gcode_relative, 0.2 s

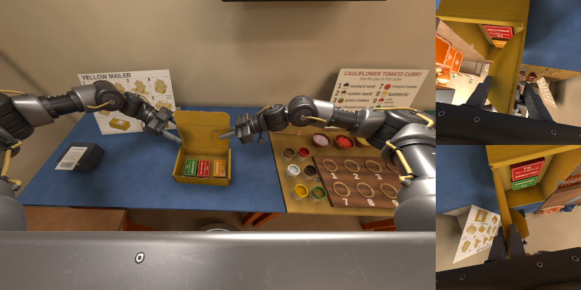R 495 -17 170, 4 86 -50, -100 4 0, 8. L 501 144 172, -26 -83 -50, 96 -30 0, 56. Base. Head 0 54. Camera 123 0 626, 58 0 -81, 0 -100 0

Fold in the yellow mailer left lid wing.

T1 G91 G1 X0.0 Y0.0 Z0.0 A0.0 B0.0 C0.0 S0.0
T2 G91 G1 X2.8 Y-7.0 Z-0.2 A0.1 B0.0 C8.7 S16.0
